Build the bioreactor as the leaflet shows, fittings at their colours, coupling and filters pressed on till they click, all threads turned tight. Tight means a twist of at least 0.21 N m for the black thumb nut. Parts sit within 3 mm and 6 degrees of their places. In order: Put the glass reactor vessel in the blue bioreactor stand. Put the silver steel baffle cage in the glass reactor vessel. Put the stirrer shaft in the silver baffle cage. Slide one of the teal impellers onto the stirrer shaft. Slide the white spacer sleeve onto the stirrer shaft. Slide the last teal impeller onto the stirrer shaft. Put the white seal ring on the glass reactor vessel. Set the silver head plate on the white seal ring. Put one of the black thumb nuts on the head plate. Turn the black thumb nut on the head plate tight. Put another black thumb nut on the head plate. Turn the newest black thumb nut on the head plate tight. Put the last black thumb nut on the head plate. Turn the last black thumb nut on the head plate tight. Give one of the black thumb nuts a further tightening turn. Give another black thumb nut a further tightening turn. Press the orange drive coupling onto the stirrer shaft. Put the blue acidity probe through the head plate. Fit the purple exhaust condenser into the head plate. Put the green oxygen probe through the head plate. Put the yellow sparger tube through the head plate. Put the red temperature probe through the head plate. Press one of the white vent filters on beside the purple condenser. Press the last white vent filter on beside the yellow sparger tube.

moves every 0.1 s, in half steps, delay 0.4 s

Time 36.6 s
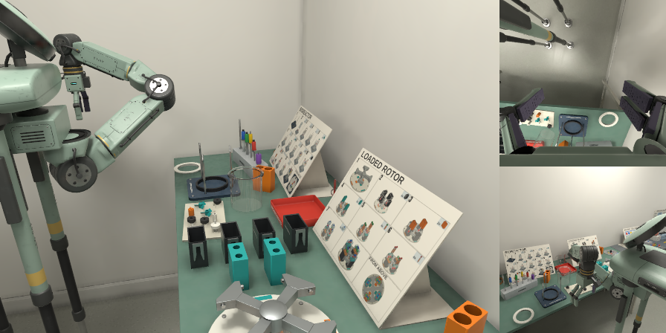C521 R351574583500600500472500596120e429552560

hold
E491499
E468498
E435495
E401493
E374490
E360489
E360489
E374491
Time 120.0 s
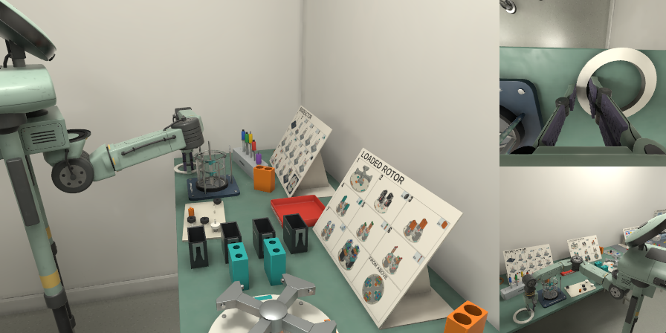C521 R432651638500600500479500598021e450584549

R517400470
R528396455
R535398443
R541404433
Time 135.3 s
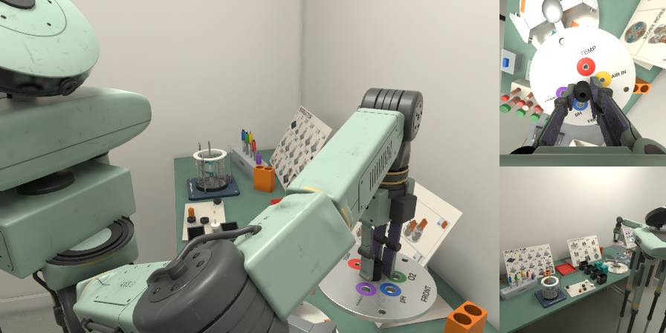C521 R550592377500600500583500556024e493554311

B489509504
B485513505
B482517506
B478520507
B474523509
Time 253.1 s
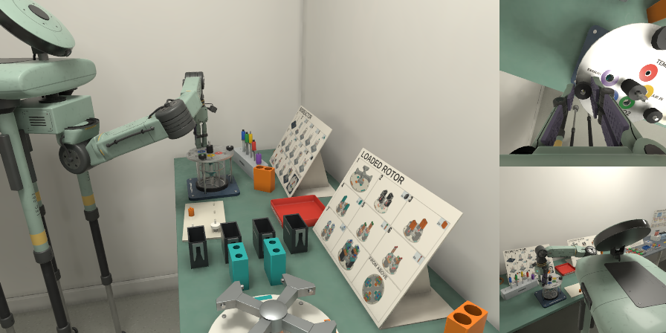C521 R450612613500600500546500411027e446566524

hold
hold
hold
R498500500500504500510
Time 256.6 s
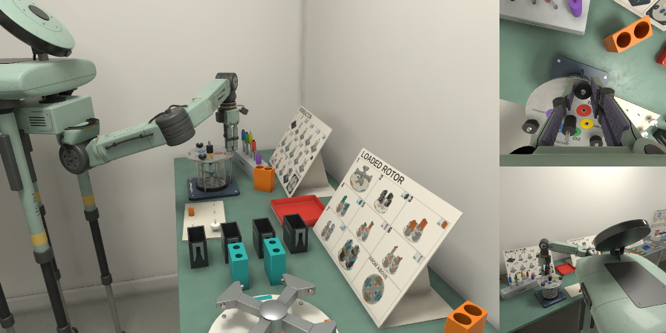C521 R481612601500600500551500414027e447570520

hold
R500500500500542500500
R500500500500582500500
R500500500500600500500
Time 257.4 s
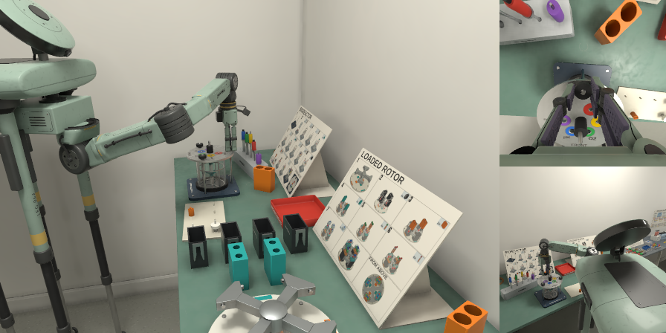C521 R482612601500600500516500401027e446568520

R498500502500528500500
hold
hold
R498500504500506502510
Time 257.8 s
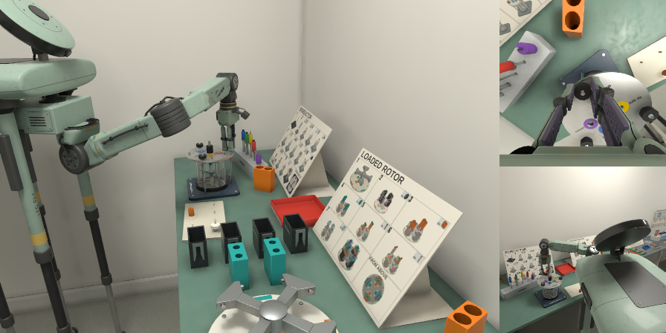C521 R482612601500600500452500412027e444563520

hold
hold
hold
hold
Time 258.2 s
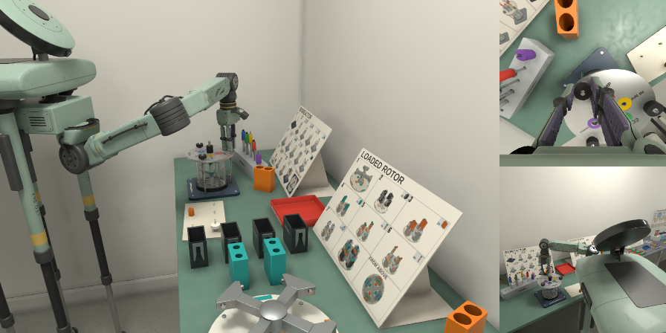C521 R482612601500600499448500415027e444562520

hold
R500474498
R496448492500500500493
R486444472e486480480
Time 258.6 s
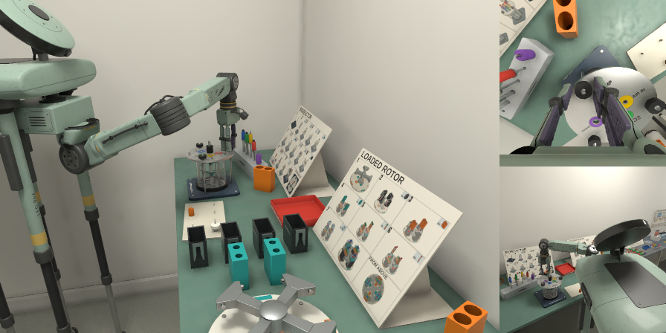C521 R482612601499600499446499416037e444562520

R473464446e477490448
R459490417
R447508395500498500500
R441518387
R440526383
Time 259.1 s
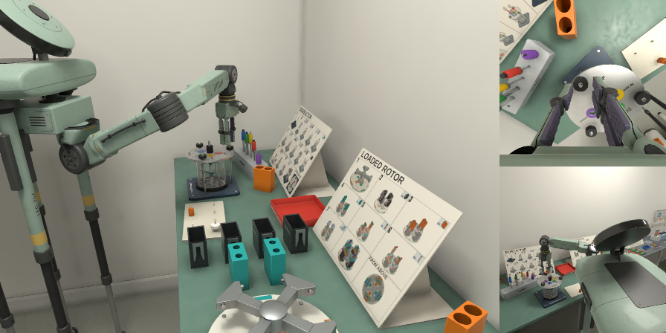C521 R480604599500600499446499416030e442559519

R445542389e435534395
R447558395e433546401
R451574403e431552409
R451584407e427556417
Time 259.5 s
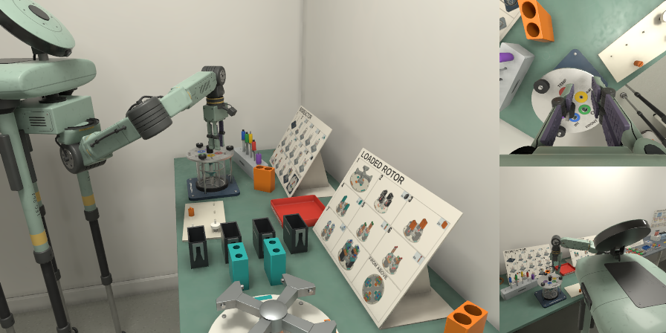C521 R470604579501600500447500415030e432559498

R455586415500498500500
R459582421
R467564436
R477544454
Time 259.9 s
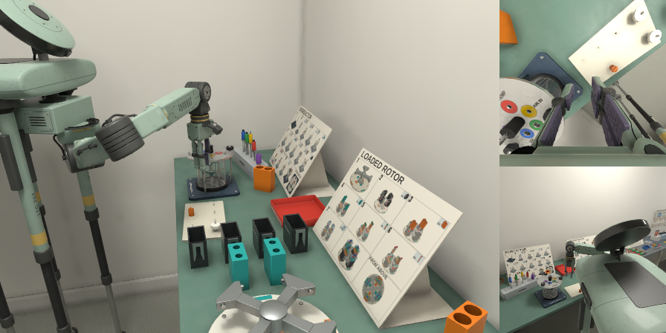C521 R459615556501600500447500415030e417567477

R490522478
R496508494
hold
hold
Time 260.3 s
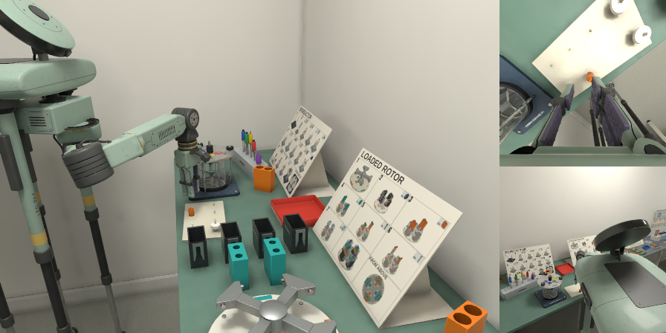C521 R450632540501600501447501415030e402579464

hold
hold
hold
R502516500
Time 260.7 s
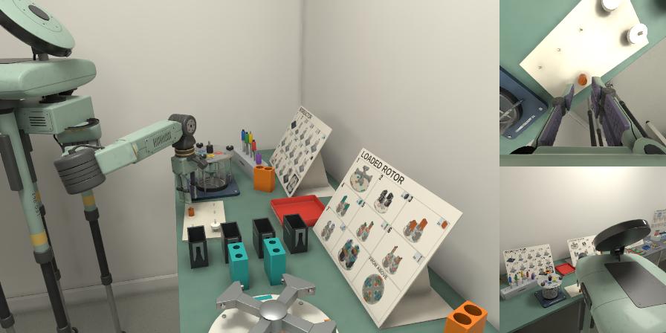C521 R449635537501600500447500415030e399580462

R502534500500500502500
R500548500
R500554500
R500546500
R500534500
R500518500
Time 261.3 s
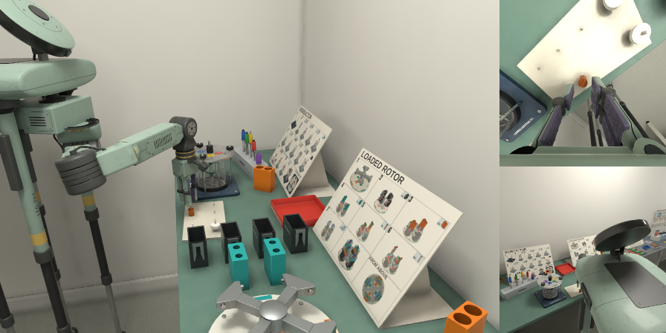C521 R449638537500600500447500415030e399582462

hold
hold
R500500500500500500480
hold
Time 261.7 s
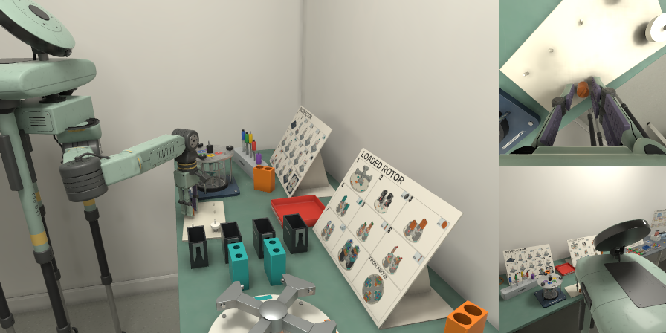C521 R449647537500600500447500415030e400586461

hold
hold
hold
hold
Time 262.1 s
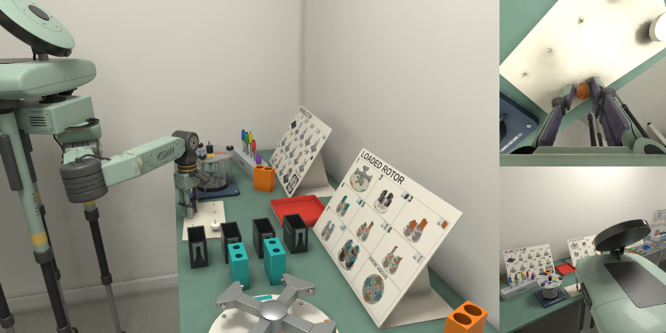C521 R449648537500600500447500415029e400586461

hold
hold
hold
hold
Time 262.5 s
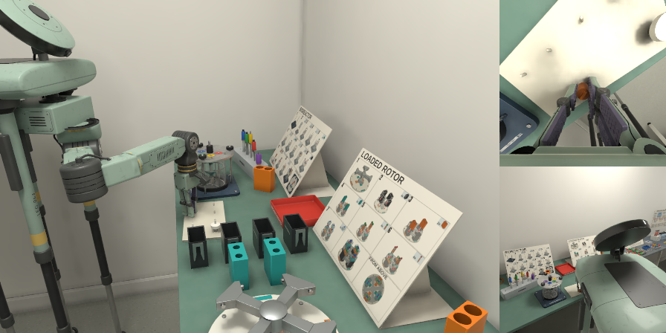C521 R449648537500600500447500415018e400586461

R502476506500502500500
R504450516e514482508
R508426536500506500500
R511414556500510500500
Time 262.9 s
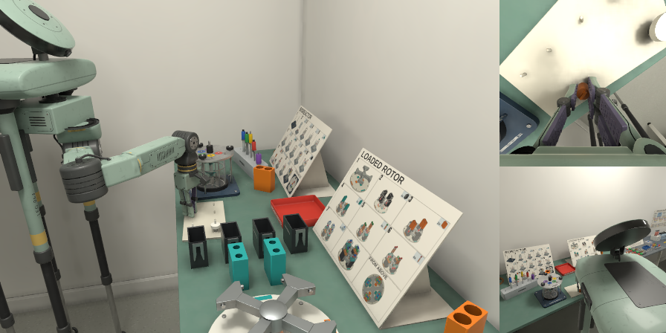C521 R449648537500600500447500415017e400586461

R515404568498512500500
R515402570500512500500
R515402572500512500500
R515404574500512500500
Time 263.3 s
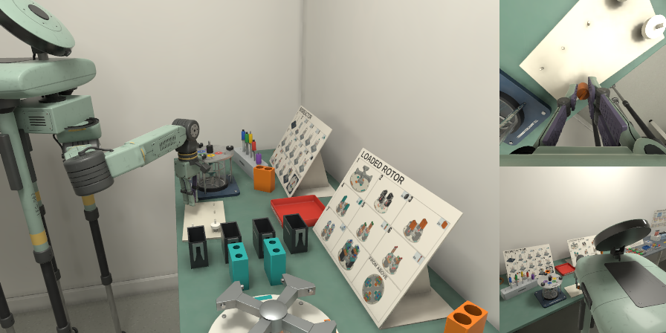C521 R450637542500600500445500417017e403582463

R517412580500512500500
R519420588502514500500e549446577
R521434598502516500500e565476585
R523446604500518500500e567486593
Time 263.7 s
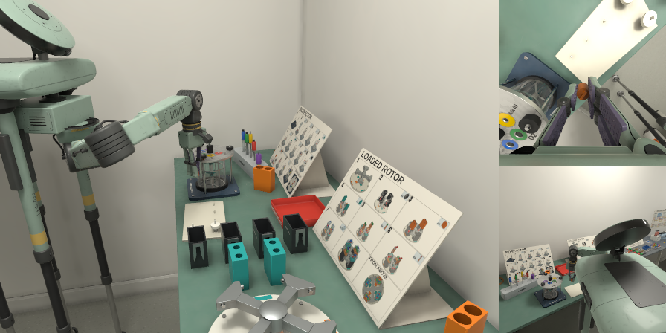C521 R453616557500600499438500422017e414568474

R523458606500518500500e555478597
R521464600500516498500e547484593
R517472580502514498500e541502575
R513484556502510500500e529506554
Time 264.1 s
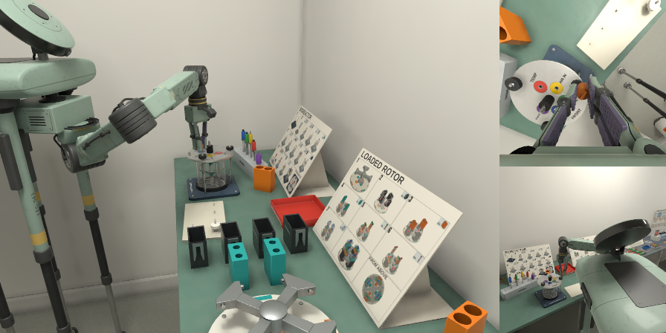C521 R457600576500600500430500429017e426558491

R508494526e512502526
Re502500506
hold
hold
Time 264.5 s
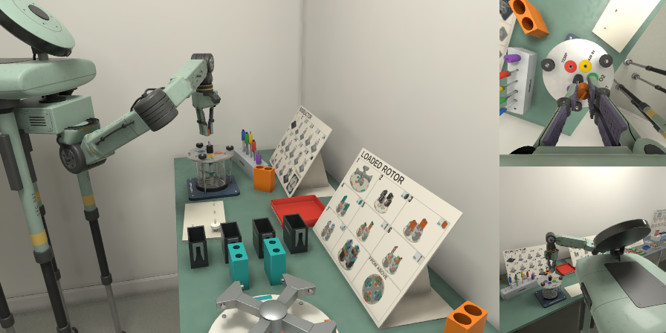C521 R462593595499600500422499437017e437555510

hold
hold
hold
hold
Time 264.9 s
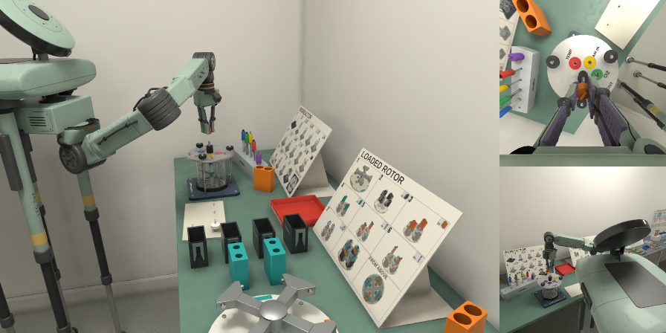C521 R462593597500600500422500438017e438555513

hold
R500512500
R498526500
R498530500
R500526500
R500520500
R500514498
R500510500
R500508500
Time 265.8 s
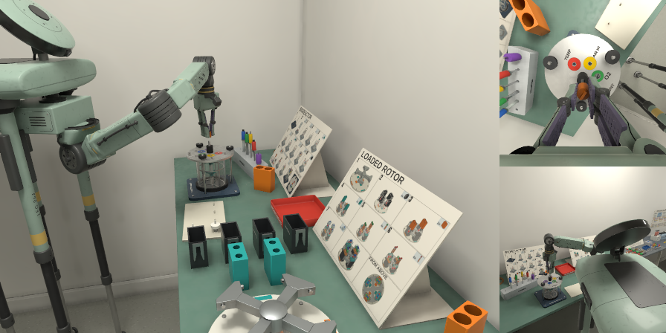C521 R462597597500600500421500438017e438557512

hold
R500502500
hold
hold
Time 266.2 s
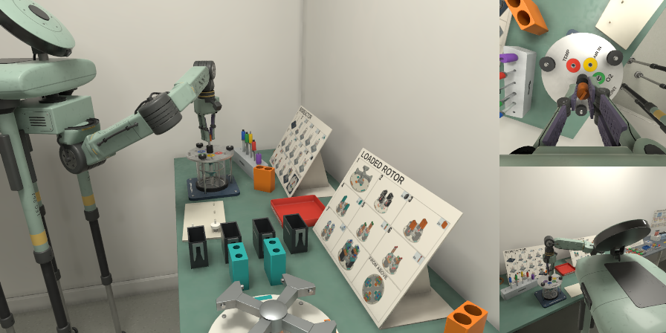C521 R462600597499600500421500438017e439558512

hold
R500510500
R500518500
R500522500
R500526500
R500530500
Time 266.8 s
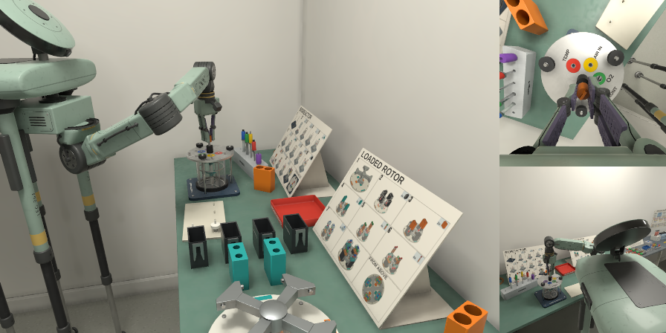C521 R462601597500600500422500438017e439558512

R500530500
R500530498
hold
hold
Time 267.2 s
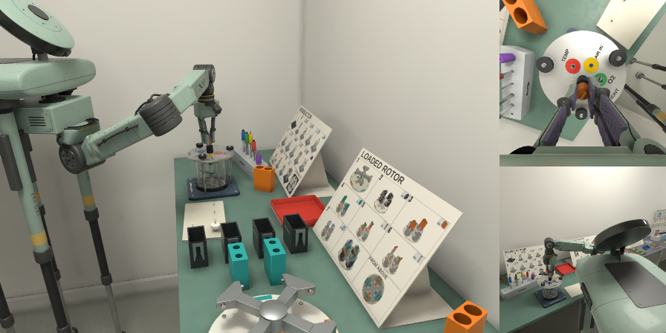C521 R462604597500600500422500438017e439559511

R502522500
R502514500
R500506500
R500500498498500500510
R500498498e504504502
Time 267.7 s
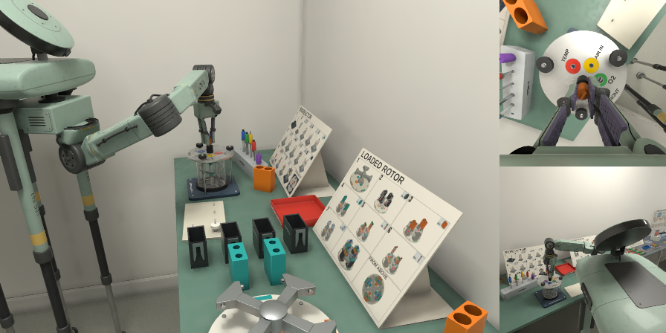C521 R462604597501600501421501438017e439560511

Re504504500
hold
hold
hold
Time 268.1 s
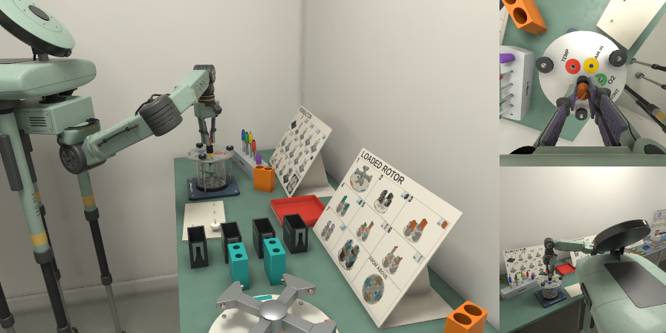C521 R462604597500600500422500438022e439559511

R500474500
R500448502
R502434510500496500500
R508442522500492500500
R521472550500480500500
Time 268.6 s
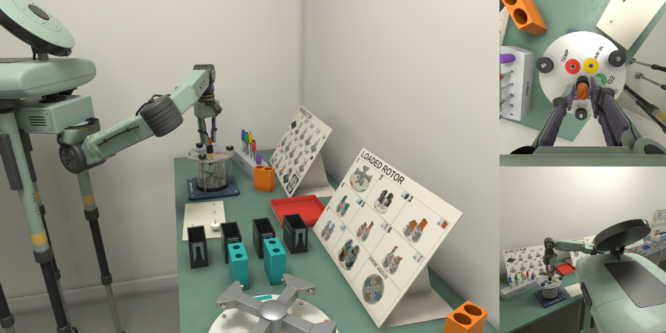C521 R462603597500600499422500438027e440560511

R533506576500468500500
R537540590500462500500
R537560590500462500500
R529560570500470500500e527542564
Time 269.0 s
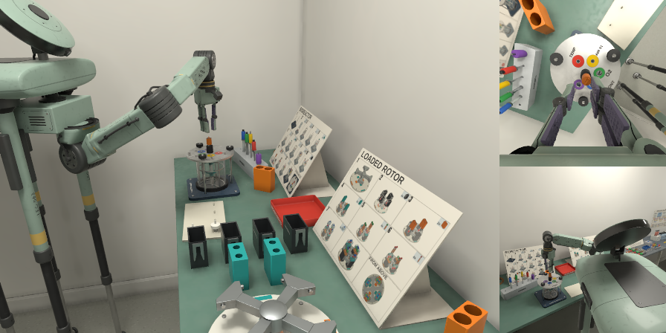C521 R463591600500600500424500435027e439554515

R519546548502480498500e519534542
R510524524502490498500
hold
R500502500
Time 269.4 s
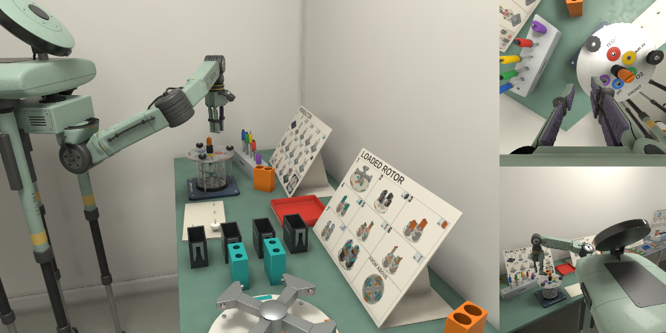C521 R471599618499600499444499417027e445559533

hold
B501501500
B505506501
B512515504
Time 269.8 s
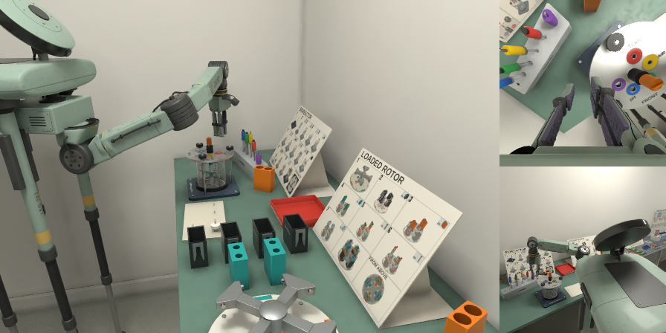C521 R472603622500600499449499414027e447563538

B518524506
B523530507
B523530507
B518523506
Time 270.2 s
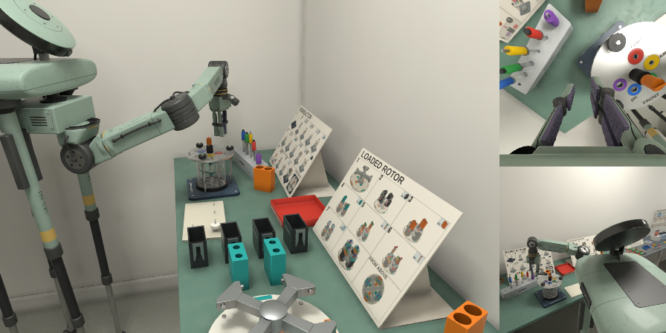C521 R473603624500600500449500414027e448563539

B510513504
hold
hold
hold
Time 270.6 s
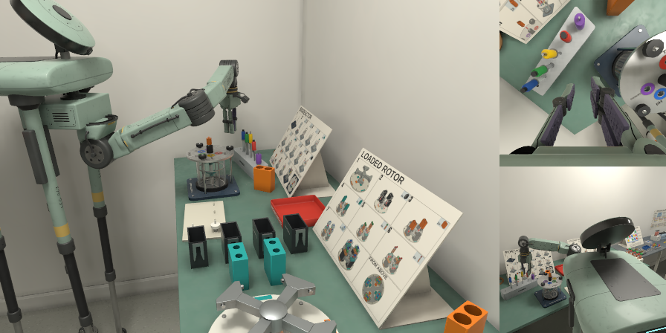C521 R483604637500600500451499413027e459563551

hold
hold
hold
R506500516500504500503
